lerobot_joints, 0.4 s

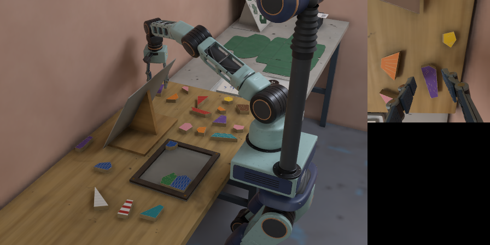R joints 16 66 -27 43 21 71 38, 652 -324 63, 2 -10 -99, 95 31 -1, 57. Torso joints 368. Base. Camera -345 1352 1086, 39 -75 -54, -89 -46 -1
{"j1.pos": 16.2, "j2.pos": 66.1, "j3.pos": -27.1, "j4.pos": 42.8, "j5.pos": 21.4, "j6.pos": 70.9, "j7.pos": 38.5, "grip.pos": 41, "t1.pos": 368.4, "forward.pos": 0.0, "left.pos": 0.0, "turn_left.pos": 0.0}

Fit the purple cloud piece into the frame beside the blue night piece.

{"j1.pos": 16.1, "j2.pos": 67.8, "j3.pos": -26.8, "j4.pos": 43.3, "j5.pos": 21.5, "j6.pos": 68.3, "j7.pos": 38.6, "grip.pos": 35, "t1.pos": 368.4, "forward.pos": -0.2, "left.pos": -0.1, "turn_left.pos": 0.0}
